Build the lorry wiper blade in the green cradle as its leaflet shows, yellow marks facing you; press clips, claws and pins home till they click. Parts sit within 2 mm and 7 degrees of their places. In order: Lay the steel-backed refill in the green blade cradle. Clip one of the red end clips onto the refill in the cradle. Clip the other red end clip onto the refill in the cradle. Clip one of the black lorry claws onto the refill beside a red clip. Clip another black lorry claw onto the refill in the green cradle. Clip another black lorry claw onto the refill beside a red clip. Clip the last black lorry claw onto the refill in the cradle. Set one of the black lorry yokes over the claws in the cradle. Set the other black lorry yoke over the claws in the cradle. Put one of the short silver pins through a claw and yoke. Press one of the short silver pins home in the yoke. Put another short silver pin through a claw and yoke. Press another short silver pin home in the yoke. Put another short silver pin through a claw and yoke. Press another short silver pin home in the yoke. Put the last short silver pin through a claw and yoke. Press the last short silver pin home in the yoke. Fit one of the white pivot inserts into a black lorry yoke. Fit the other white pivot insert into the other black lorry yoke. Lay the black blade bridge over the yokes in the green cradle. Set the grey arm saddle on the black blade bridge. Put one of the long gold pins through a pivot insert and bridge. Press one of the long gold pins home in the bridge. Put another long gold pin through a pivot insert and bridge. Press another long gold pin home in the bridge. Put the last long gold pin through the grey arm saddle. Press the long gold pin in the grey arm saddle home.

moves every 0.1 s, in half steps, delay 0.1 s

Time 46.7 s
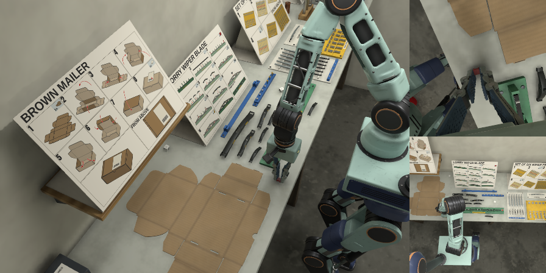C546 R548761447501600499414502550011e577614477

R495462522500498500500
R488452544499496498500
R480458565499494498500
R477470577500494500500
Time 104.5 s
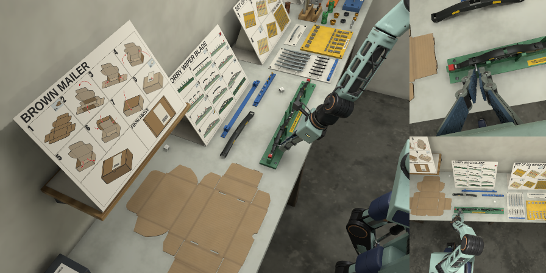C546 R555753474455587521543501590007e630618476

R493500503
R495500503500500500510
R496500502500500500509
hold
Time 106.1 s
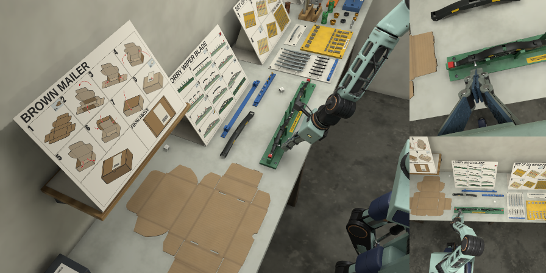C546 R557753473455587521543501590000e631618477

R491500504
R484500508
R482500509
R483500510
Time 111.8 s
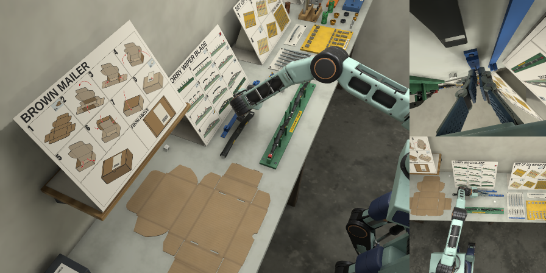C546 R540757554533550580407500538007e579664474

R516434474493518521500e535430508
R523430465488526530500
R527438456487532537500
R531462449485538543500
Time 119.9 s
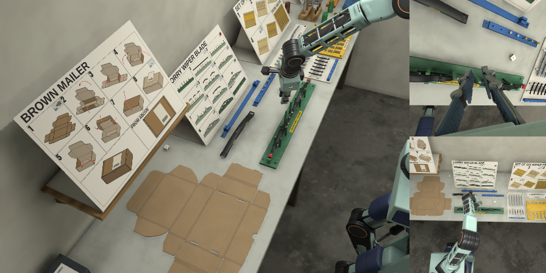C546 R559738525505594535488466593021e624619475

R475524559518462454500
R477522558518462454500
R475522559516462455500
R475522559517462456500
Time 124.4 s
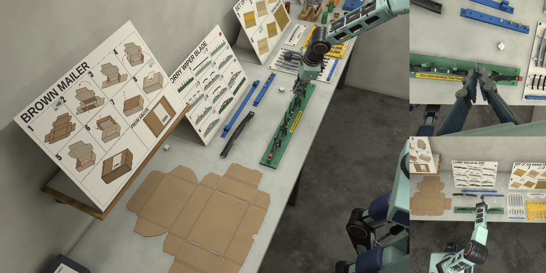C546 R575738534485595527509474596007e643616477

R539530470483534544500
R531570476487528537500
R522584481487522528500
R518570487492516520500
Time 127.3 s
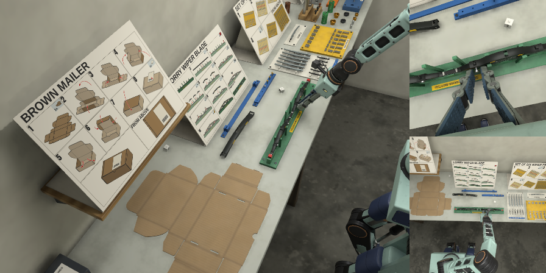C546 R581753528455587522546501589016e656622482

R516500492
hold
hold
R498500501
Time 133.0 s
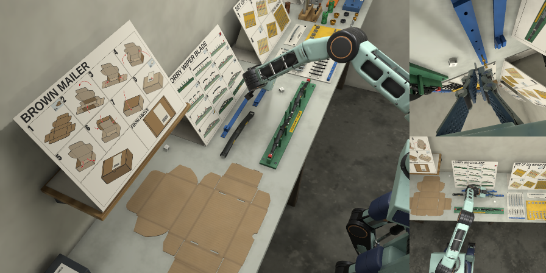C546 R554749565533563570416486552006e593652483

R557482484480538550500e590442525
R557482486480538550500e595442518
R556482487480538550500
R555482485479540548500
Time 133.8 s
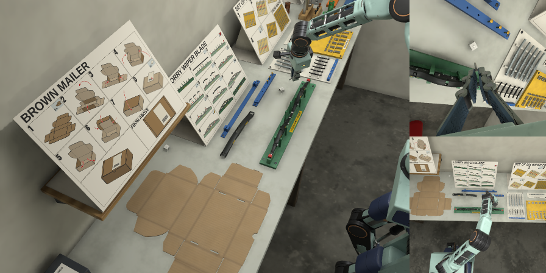C546 R578741558504594535480466592006e633628487

R556482487480538550500e619486489
R556484487480538550500e623496487
R554494487480538550500e621510488
R546532489483534544500e606532502
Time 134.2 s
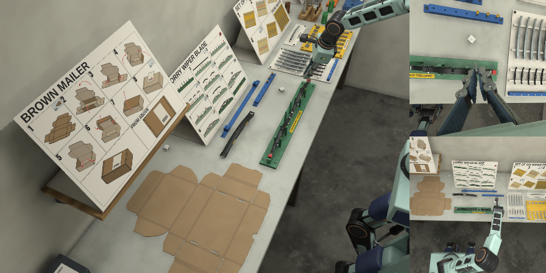C546 R590737555478594524518479596006e657624484

R540572492486528536500
R528584493491520527500
R520570495493514519500
R508540498496508511500
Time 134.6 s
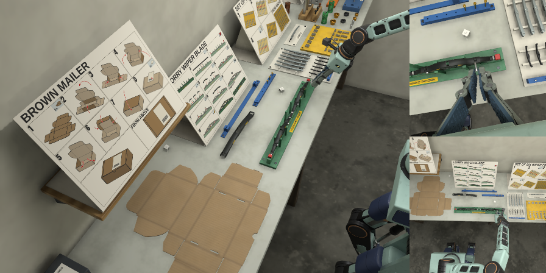C546 R598748553458588522542497591006e675633487

R499514503
hold
hold
hold
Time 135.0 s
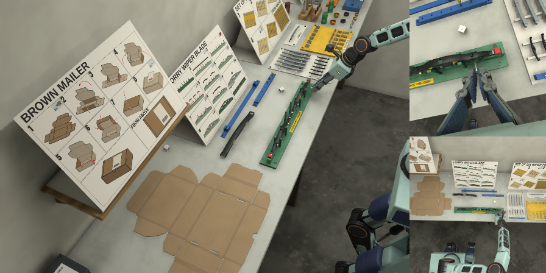C546 R599754553455586522545501589006e678638489

R496500500
R491500500
R492500502
R495498503
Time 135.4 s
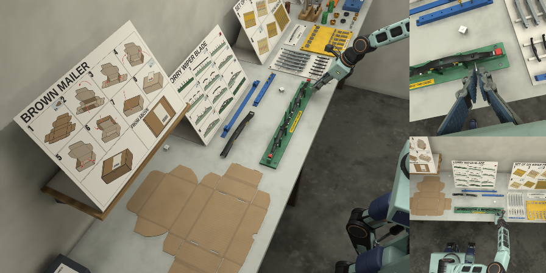C546 R598754553455586522545501589006e677638489

R496500502
R494500501
R495500503
R495500503
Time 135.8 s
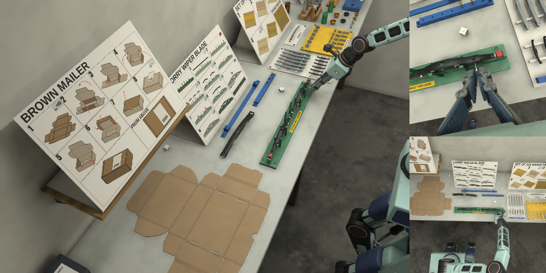C546 R596753553455586522545501589006e676638489

R496500502
hold
hold
hold
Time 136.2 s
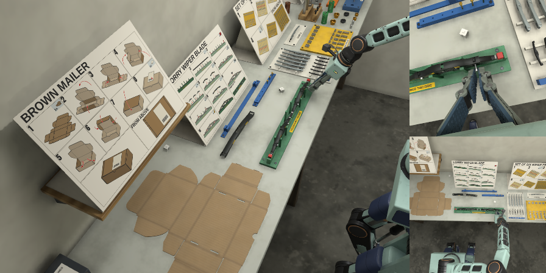C546 R596753554455586522545501589006e676638490

R495500503
R491500504
R491500504
R495500503500500500510
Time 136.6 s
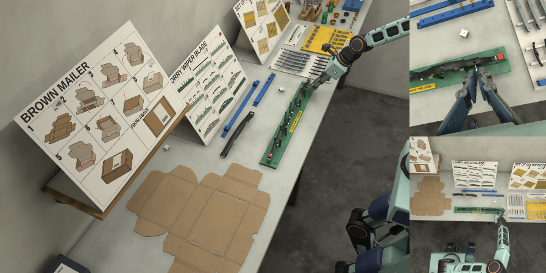C546 R595753554455587522545501589006e675638490

R498500501500500500509
hold
hold
R502500499
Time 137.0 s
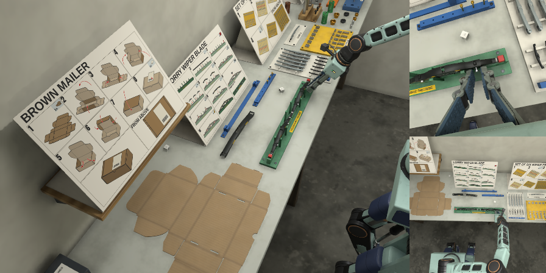C546 R594753554455587522545501589016e674638490

R511500495
R520498490
R516498492
hold
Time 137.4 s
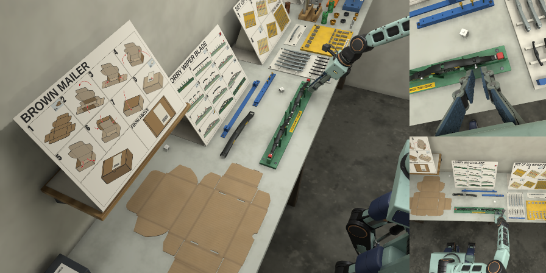C546 R596753553455587522545501589016e676637489

hold
R500500500500500500484
hold
hold
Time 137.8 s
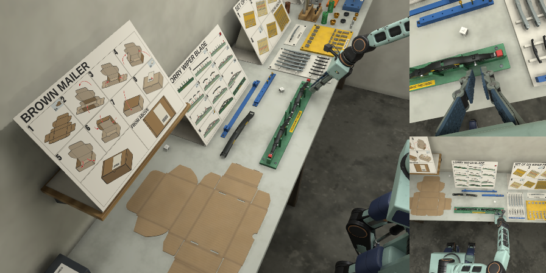C546 R597753553455586522545501589013e677637489

hold
R498500501
R491500504
R484500508
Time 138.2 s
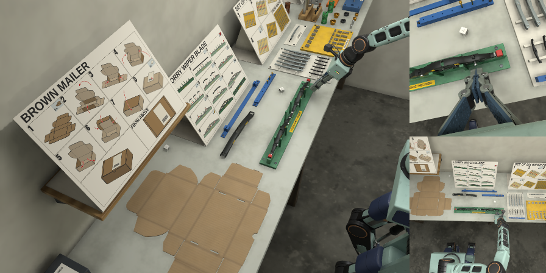C546 R597753553455586522545501589000e676637489

R482500509
R482498509
R484500508
R486500507
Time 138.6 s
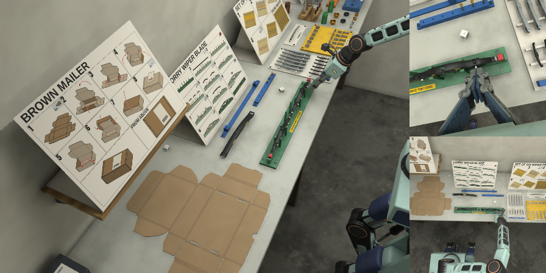C546 R595753554455587521545501589000e674638490

hold
hold
R502500499
R514494493
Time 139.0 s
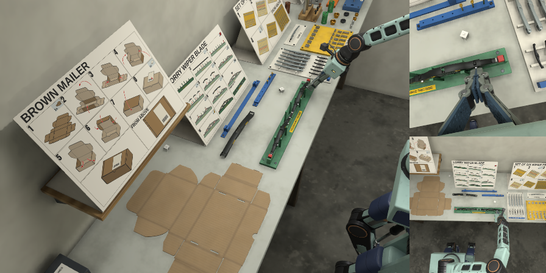C546 R594753554456587521545501589000e673638491

R512468492501496497500
R497440499499490494527
R468440511499474485500
R448460521499458474500
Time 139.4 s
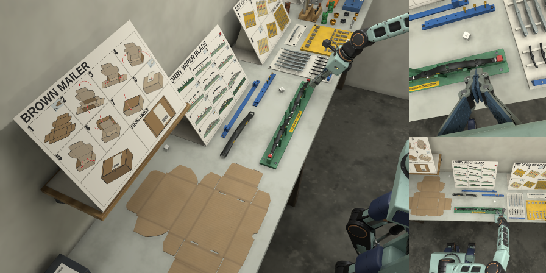C546 R595746554456587521542500591000e675634487

R436476524499450470500
R435488522500448469500
R438514523500448469500
R438542523500450469500
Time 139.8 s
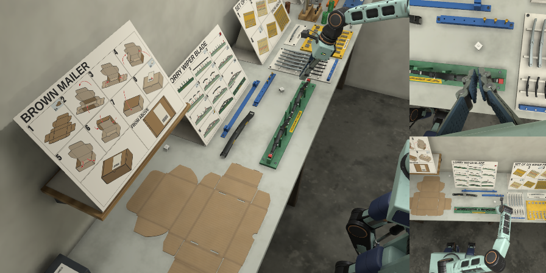C546 R583740558470595507507495600011e660639495

R438556523501452471500
R442554522502454472500
R453544518502460477500
R465536515502470481500
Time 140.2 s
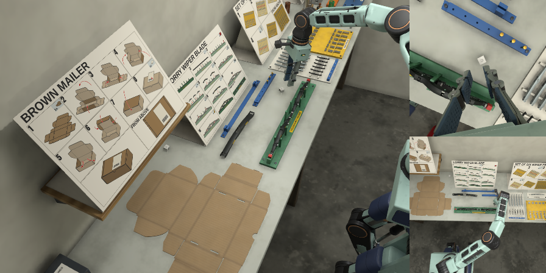C546 R570750563491600499470499595027e635656503

R482520509504484489500
hold
hold
hold
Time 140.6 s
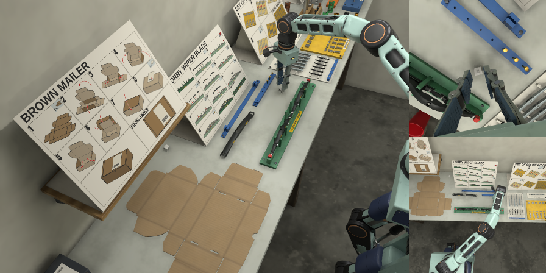C546 R565755565500600499456501590027e623664503

R500520500
R500536500e503524507
R500534500
R501518502
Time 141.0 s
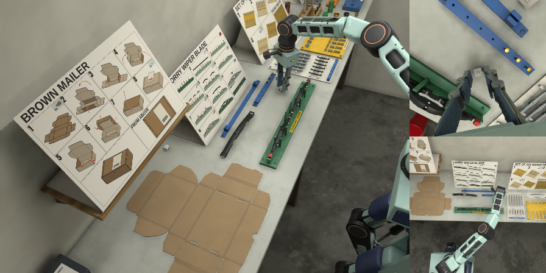C546 R565759565500600499456501590027e623666503

hold
R500502500
R500500500500500500473
R500500500
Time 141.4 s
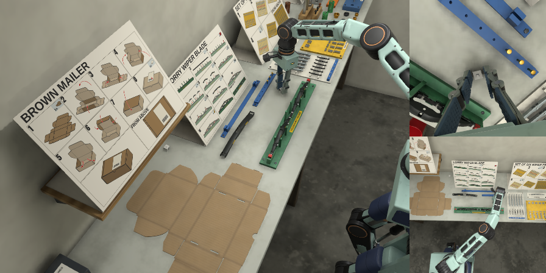C546 R565761565500600499456501590027e623668504

hold
hold
hold
hold
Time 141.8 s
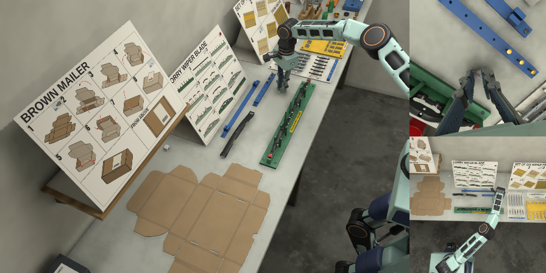C546 R565761565500600499456501590016e623668504

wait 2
R500490500
R503478496500498500500
R515460481504484503500
R529446464505468506500
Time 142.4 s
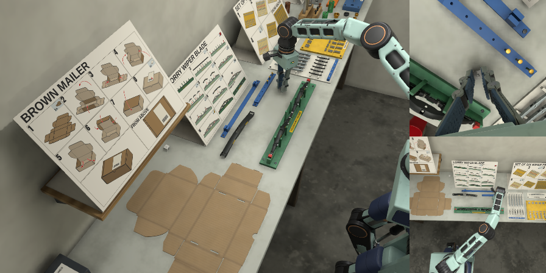C546 R566759565500600499456501590016e624666503

R540432450506458508500
R544430443506452508500
R546442440506448508500
R548460439506448508500e596444469
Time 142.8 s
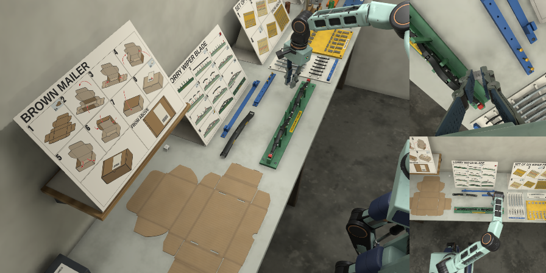C546 R573746555494600505432492573016e642646500

R540490450506456508500
R526512465503468505500
R511516481499484503500
hold
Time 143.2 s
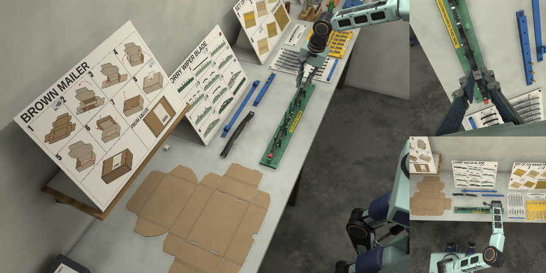C546 R582742544487599507413485547016e658638495

hold
hold
R500504500500498500500
R501508502
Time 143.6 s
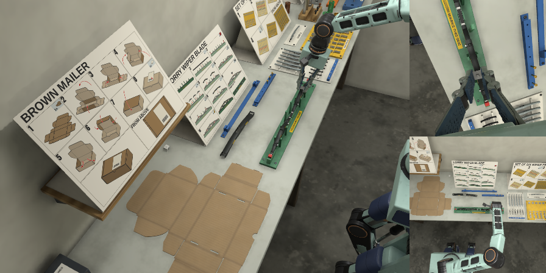C546 R582743543486599506412485546016e659638495

R501510502
R499508503
R496504502
R496502502501500497500
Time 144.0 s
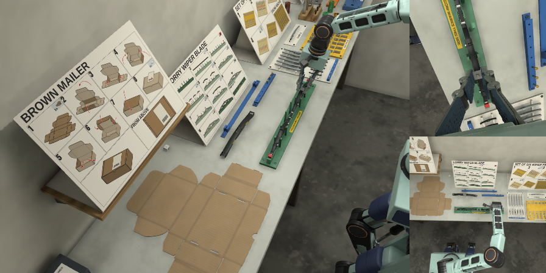C546 R582745544486599506412485545016e658639495

R496500502497500493500
R495500503493500486500
R495504503491500482500
R496504502491500482500
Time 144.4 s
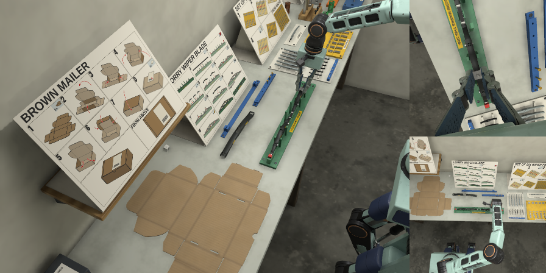C546 R581745544494600502411493545016e654641497

R498506501495500489500
R500510500
R502512499
R502514499
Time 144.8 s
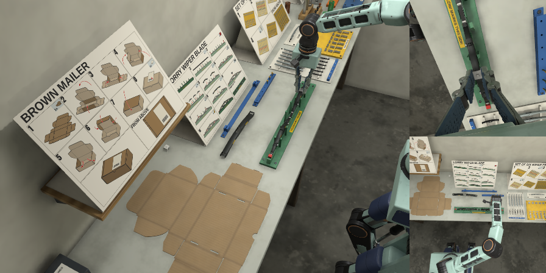C546 R581746544501600499411501545016e647644498

R500510500
hold
hold
R500502500
hold
hold
hold
R500500500
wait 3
R500500500500500500510
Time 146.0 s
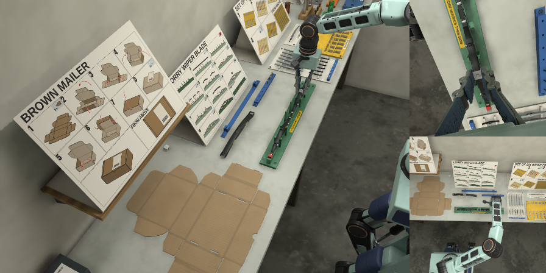C546 R581747544500600499411501545016e647644499

R500500500500500500509
hold
hold
R500498500
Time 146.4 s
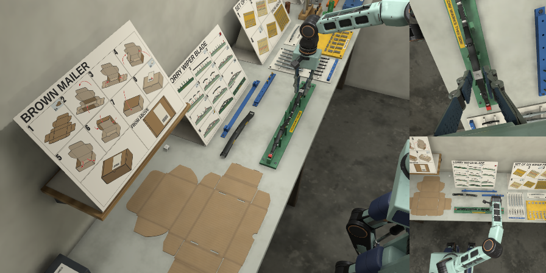C546 R581747544500600499411501545025e647644499

R500486500
R494472496501502502500
R473458482498508505500
R450456466498516510504
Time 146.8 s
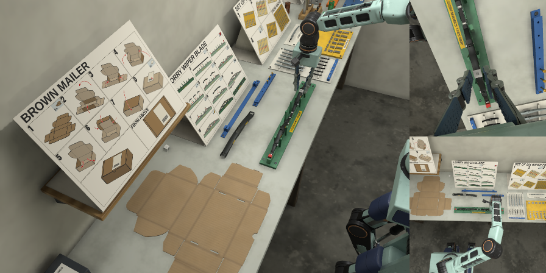C546 R580743544499600499411500547025e648642498

R427466451495524513500
R414480437494530516500
R408496433493532519500e480488492
R409508435496532520500e480496496
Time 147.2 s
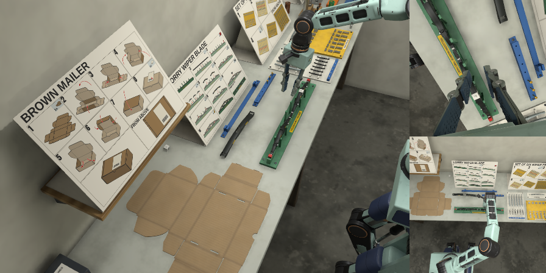C546 R564737532489599497422493563029e644637495

R408514438494532520500e473494495
R407512436494530520500e467490491
R409512435494532520500e461488488
R409512435496532520500e455488484
